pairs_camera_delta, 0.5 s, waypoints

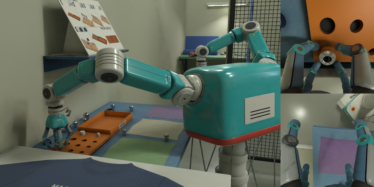R 359 -35 1733, 1 98 22, -84 13 -53, 126, tips 0 -73 123, 72 0 123, 0 72 123, -72 0 123. L -328 203 1165, 1 98 22, 89 -11 44, 46, tips 0 30 123, 30 0 123, 0 -30 123, -30 0 123. Base. Camera 488, -1 -98 -22

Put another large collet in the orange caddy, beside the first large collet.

R: position x=+0 y=+0 z=+0 | L: position x=+0 y=-24 z=-1 index index_x=+0 index_y=+0 index_z=+0 middle middle_x=+0 middle_y=+0 middle_z=+0 ring ring_x=+0 ring_y=+0 ring_z=+0 | base forward=+0 left=+0 turn_left=+0.0
